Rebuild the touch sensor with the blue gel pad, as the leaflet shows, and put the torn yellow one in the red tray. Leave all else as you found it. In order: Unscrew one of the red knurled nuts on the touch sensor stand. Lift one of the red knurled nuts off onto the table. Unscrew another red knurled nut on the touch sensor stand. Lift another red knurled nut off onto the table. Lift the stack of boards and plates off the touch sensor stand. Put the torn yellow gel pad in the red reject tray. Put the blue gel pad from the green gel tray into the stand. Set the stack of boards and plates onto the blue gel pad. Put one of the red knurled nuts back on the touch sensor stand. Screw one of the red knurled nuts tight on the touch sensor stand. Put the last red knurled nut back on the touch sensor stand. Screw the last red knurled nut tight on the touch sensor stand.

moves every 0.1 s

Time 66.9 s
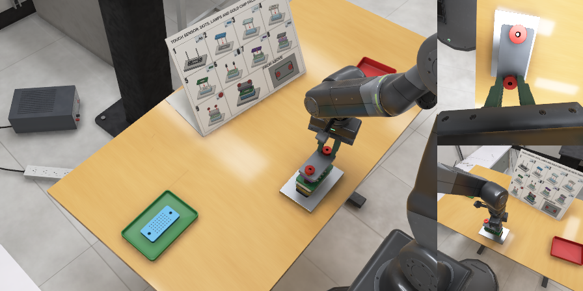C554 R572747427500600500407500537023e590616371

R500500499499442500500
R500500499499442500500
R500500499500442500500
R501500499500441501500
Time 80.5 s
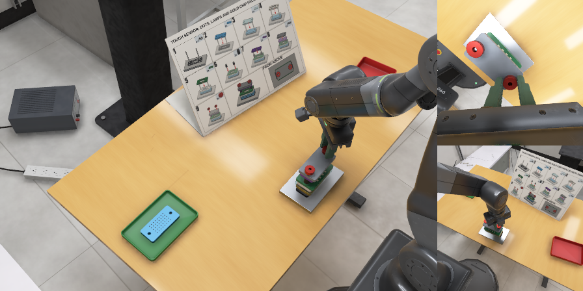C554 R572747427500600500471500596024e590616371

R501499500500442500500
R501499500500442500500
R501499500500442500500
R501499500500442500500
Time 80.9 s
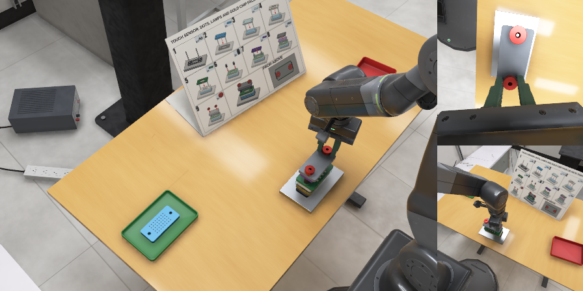C554 R572747427500600500407500537024e590616371

R501499500500442500500
R501499500500442500500
R500499500500442500500
R500499500500442500500
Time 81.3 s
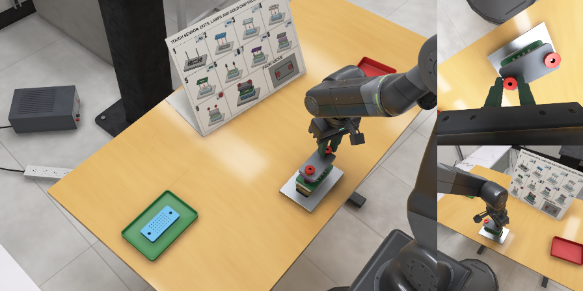C554 R572747427500600500413500450024e590616371

R500499500500442500500
R500499500500442500500
R500499500500441500500
R500499500500441500500
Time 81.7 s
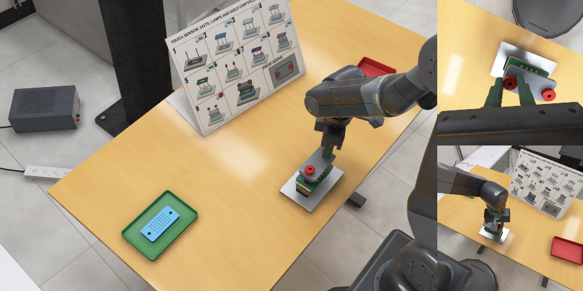C554 R572747427500600500485500401024e590616371

R500499500500442500500
R500499500500442500500
R500499499499442500500
R500500499500442500500
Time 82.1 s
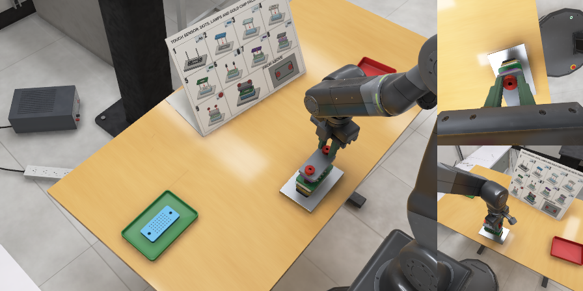C554 R572747427500600500568500427024e590616371

R501500499500442500500
R501499499500442500500
R500499500500442501500
R500499499500455500500
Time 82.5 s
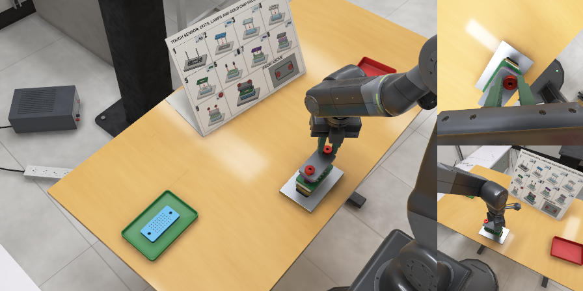C554 R572746427500600500600500504024e590616371

R500498499500479500500
R500497499
hold
hold
hold
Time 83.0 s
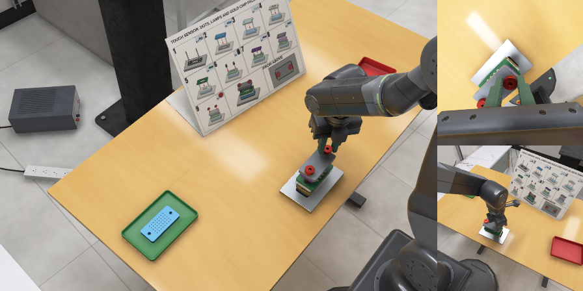C554 R572746427500600500599500514024e590616370

R500495499
R500489500500502500500
R500483505500514500500
R500479511500528500500
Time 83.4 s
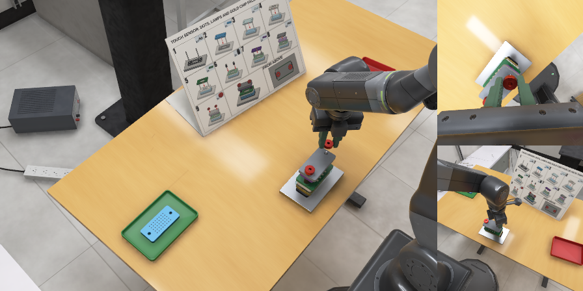C554 R572741428500600500600500505024e592615368

R499486517500540500500
R498495520500550500500
R498500522500554500500
R499500522500555499500
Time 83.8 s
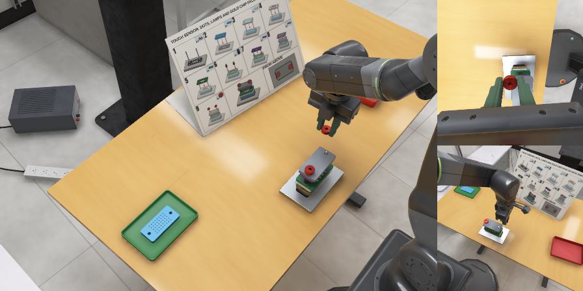C554 R571738438500600500571500430024e592616372

R499500522500555499500
R499501521501555500500
R499505521501555500500
R498511521501554500500
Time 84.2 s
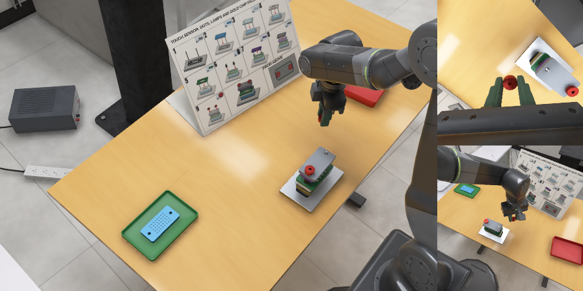C554 R571740448500600500495500400024e589619379

R498525520500551500500
R499537518500546500500
R500545513501533500500
R500546507501520500500
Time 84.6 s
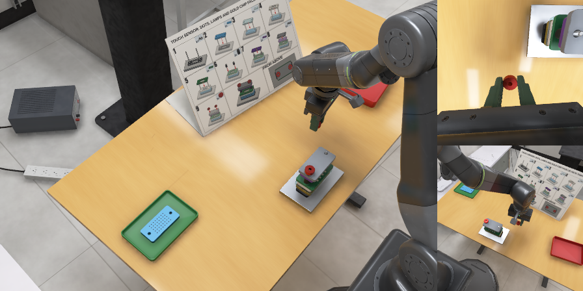C554 R571757455500600500439500421024e583627393

R500543502501510500500
R500538500
R500527499
R500516499500500501500
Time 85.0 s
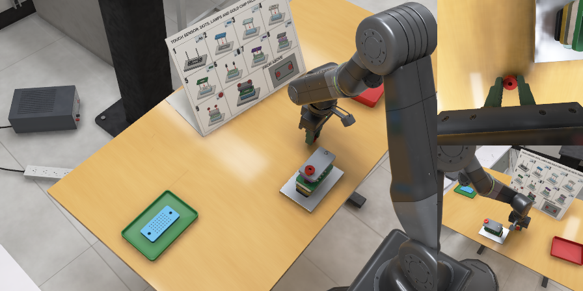C554 R570772456500600500435500424024e578636404

R501507498
hold
hold
R500499499
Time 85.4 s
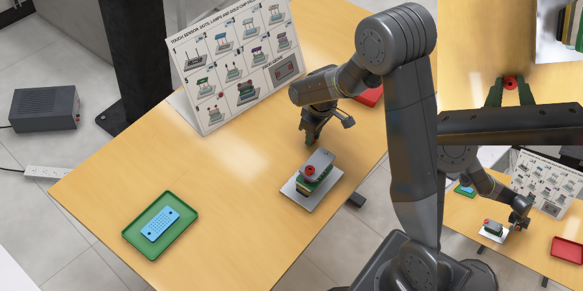C554 R570773456499600500435500424024e578637405

hold
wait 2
R500499499500500500516
hold
hold
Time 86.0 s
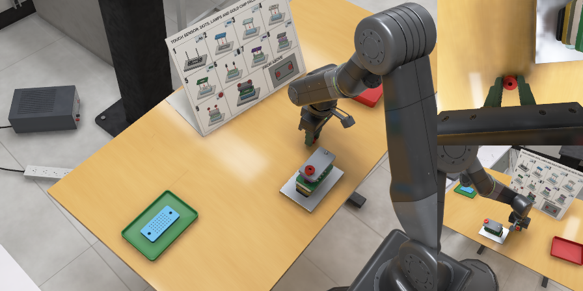C554 R570773456500600500435500424034e578637405

hold
hold
R501493499
R501484498500501500500
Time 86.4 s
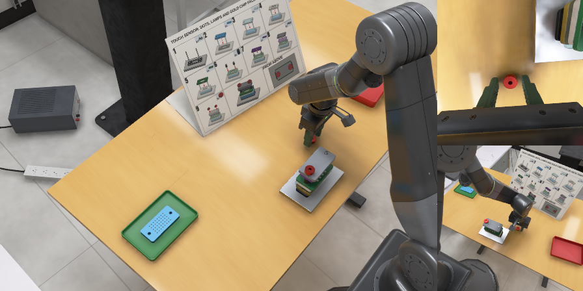C554 R570771456500600500434500424040e578636404

R501469497500503500500
R500453496500505500500
R498444491500514500500
R496442485500526499500
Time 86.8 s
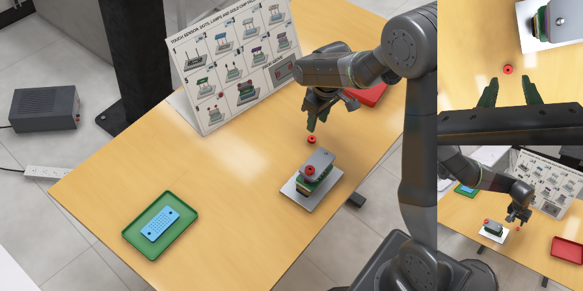C554 R570750453500600500422500437040e584626392

R495452479500537499500
R494466473500546500500
R494481471500551500500
R493491471500552500500
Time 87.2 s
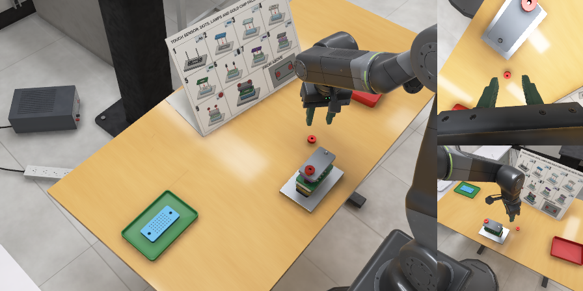C554 R567737441500600500400500503040e589618376

R493497471500552500500
R494499471500553500500
R494499471500553501500
R493499471500552501500
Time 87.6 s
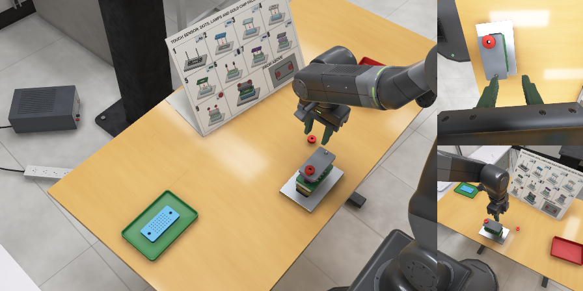C554 R564736430500600500426500567040e591615367

R493500471500552500500
R494500471500553500500
R494501472500551500500
R494503474500548501500
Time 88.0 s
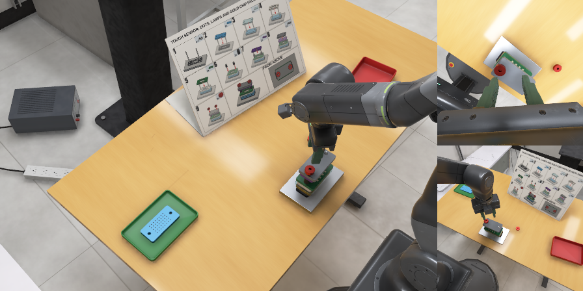C554 R561737416501600500506500600040e593613360

R496509481500535501500
R499515490500518500500
R499513496499507500500
hold
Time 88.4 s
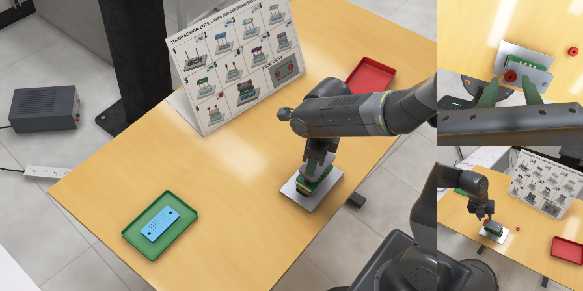C554 R560742412500600500531500595040e591614360

hold
R501506500
R500512501
R500513501
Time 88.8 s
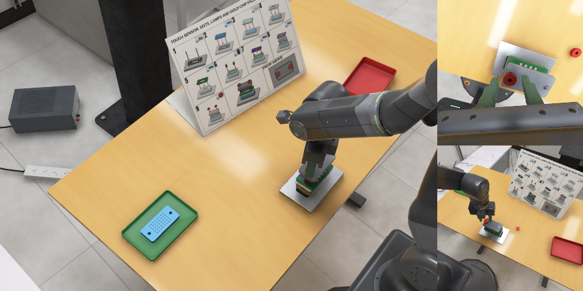C554 R559745413500600500531500595040e589614362

R500512499
R500507499
hold
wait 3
R501500500
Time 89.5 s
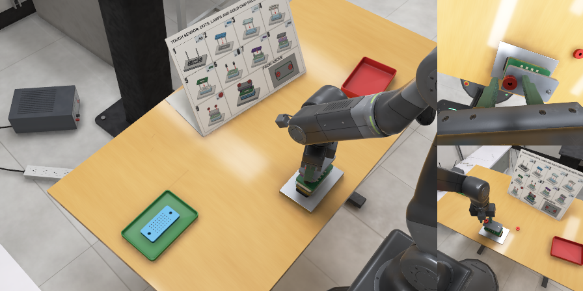C554 R559748413500600500531500595040e586615364

hold
hold
R500500500
hold
hold
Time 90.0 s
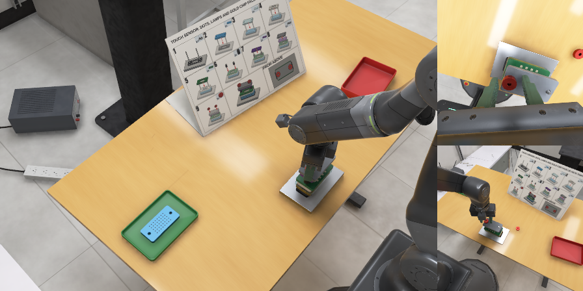C554 R560748413500600500531500595040e586615364

R500500499501500500478
hold
hold
R501499500
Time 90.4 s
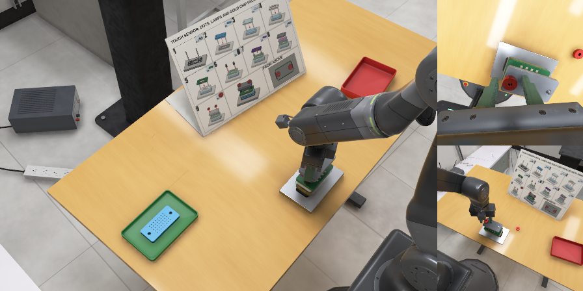C554 R559748413500600500531500595032e586615364

hold
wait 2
R500499500500500500494
R500499500500486500500
R500499500500463500500
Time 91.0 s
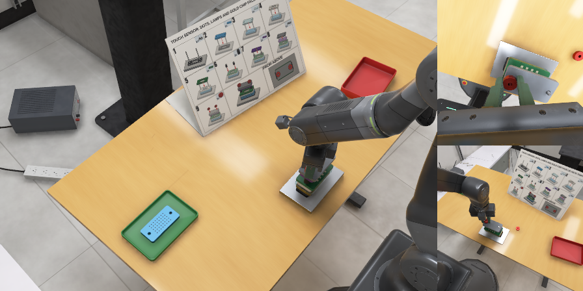C554 R559748413500600500523500597022e586615364

R500499500500447500500
R500499500500442500500
R500499500500442500500
R500499500500442500500
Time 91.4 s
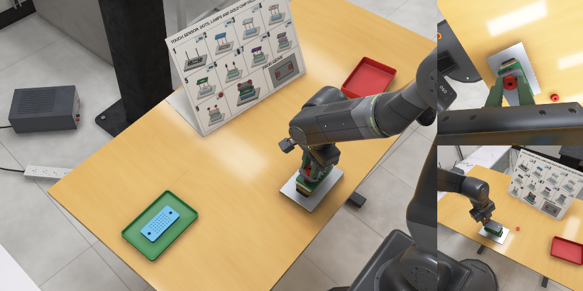C554 R559748413500600500442500581022e586615364

R500499500500442500500
R500499500500442500500
R500499500500442500500
R500499500500442500500
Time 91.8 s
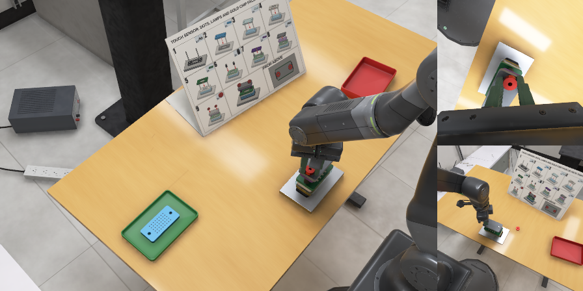C554 R559748413500600500400500506022e587615364

R500499500500442500500
R500499500500442500500
R500499500500441500500
R500499500500441500500
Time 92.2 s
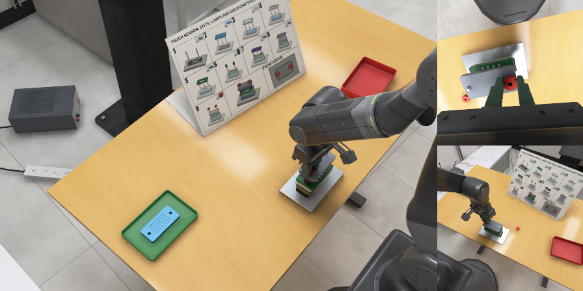C554 R559748413500600500434500425022e587615364

R500499500500442500500
R500499500500442500500
R500499500500442500500
R500499500500442500500
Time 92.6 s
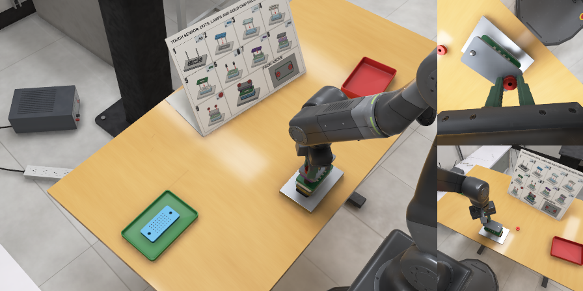C554 R559748413500600500517500401022e587615364

R500499500500442500500
R500499500500442500500
R500499500500442500500
R500499500500442500500
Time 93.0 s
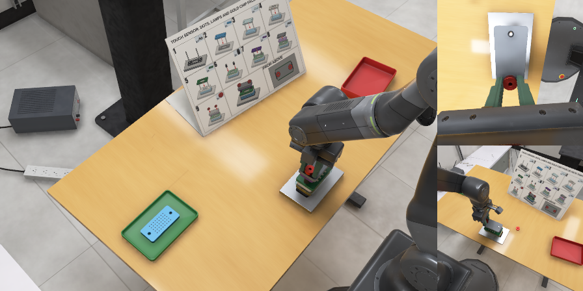C554 R559748412500600500582500442022e587615364

R500499500500442500500
R500499500500442500500
R500499500500455500500
R500499500500479500500
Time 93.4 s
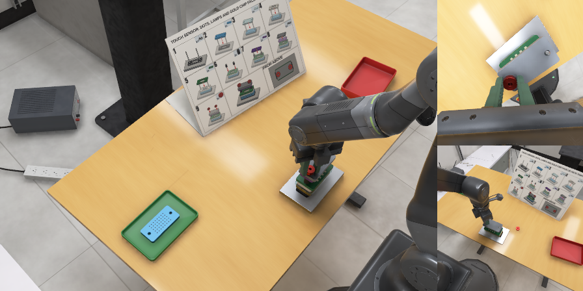C554 R559748412500600500595500530022e586615364

R500499500500495500500
hold
R500499500500500500500
R500499500500500500510
hold
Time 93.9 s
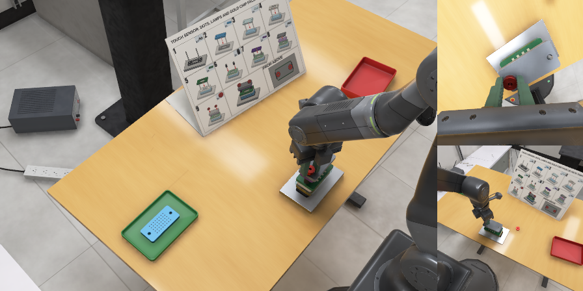C554 R559748412500600500594500535022e586615364

hold
hold
R501500499500514500500
R501500499500537500500
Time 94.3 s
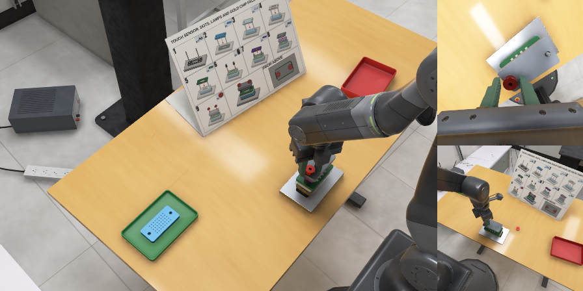C554 R559748413500600500598500519032e587615364

R501500500500553500500
R500500500500558500500
R500500499500558500500
R500499499501558500500
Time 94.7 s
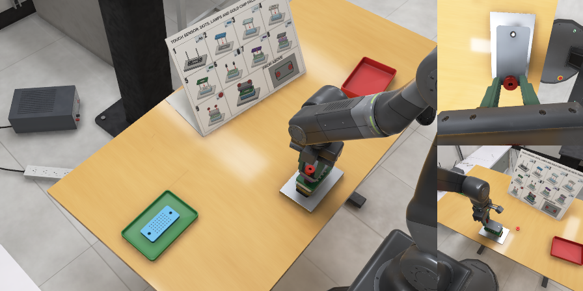C554 R559748413500600500577500436032e587615364

R501499500501558500500
R501500500500558500500
R500500500500558500500
R500499499500558500500
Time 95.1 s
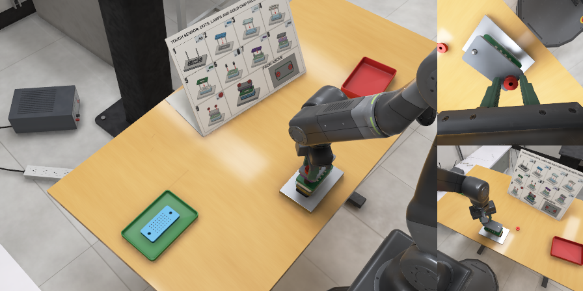C554 R559748413500600501498501400032e587615364

R500499499500558500500
R501500500500558500500
R500500500500558500500
R500500499500558500500
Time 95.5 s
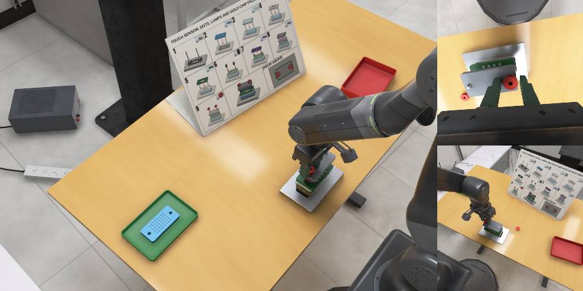C554 R559748413500600500421500439032e586615364

R500500499500558500500
R501500500500558501500
R501499500501558501500
R500499499500558500500
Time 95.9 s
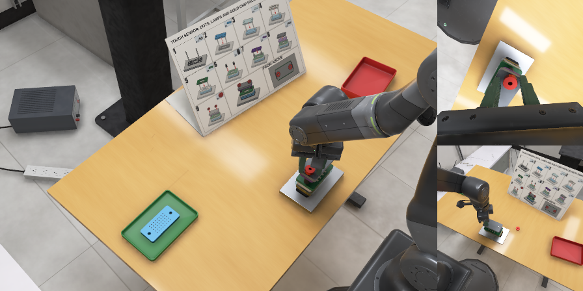C554 R560748413500600501403500524032e587615364

R500500499500558500500
R500500500500558500500
R501499499500558500500
R501499500500558500500
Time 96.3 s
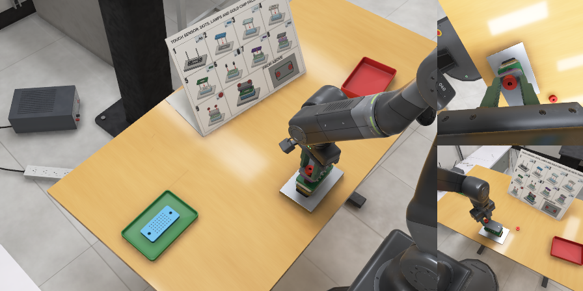C554 R560748413500600500458500591032e587615364

R500500500500558500500
R500500499501558500500
R500500499501545500500
R500499499500521500500
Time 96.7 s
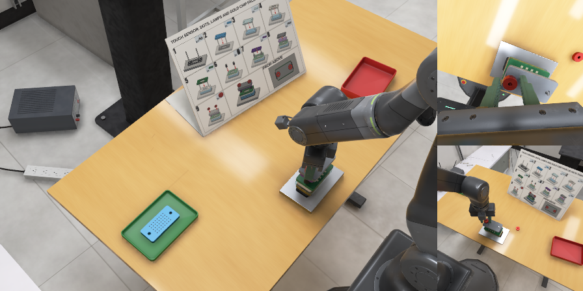C554 R559748413500600500530500595032e586615364

R500499500500505500500
hold
hold
R501500500500500500488
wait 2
